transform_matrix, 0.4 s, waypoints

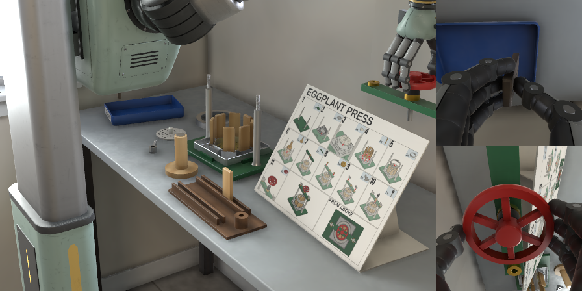R 582 -321 364, 0 0 -100, -100 0 0, 93, tips 0 -57 145, 23 48 147, 0 54 146, -23 50 147. L 350 670 153, 16 -6 -99, -93 31 -17, 4, tips 0 12 145, 23 -3 145, 0 -10 147, -23 -6 146. Base. Camera -488 -1219 780, 50 77 -39, 84 -54 0
right matrix: -0.002 -1.000 -0.002 0.582 -1.000 0.002 0.003 -0.321 -0.003 0.002 -1.000 0.364; gripper: 0.093; thumb: 0.000 -0.057 0.145; index: 0.023 0.048 0.147; middle: 0.000 0.054 0.146; ring: -0.023 0.050 0.147
left matrix: -0.320 -0.934 0.158 0.350 -0.947 0.314 -0.062 0.670 0.009 -0.169 -0.986 0.153; gripper: 0.004; thumb: 0.000 0.012 0.145; index: 0.023 -0.003 0.145; middle: 0.000 -0.010 0.147; ring: -0.023 -0.006 0.146
base: 0.000 0.000 0.000

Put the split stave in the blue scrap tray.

right matrix: -0.002 -1.000 -0.001 0.582 -1.000 0.002 0.006 -0.321 -0.006 0.001 -1.000 0.368; gripper: 0.078; thumb: 0.000 -0.019 0.141; index: 0.023 0.028 0.145; middle: 0.000 0.033 0.146; ring: -0.023 0.030 0.146
left matrix: -0.230 -0.959 0.166 0.350 -0.973 0.226 -0.042 0.686 0.003 -0.171 -0.985 0.133; gripper: 0.000; thumb: 0.000 0.006 0.142; middle: 0.000 -0.001 0.143; ring: -0.023 -0.004 0.145
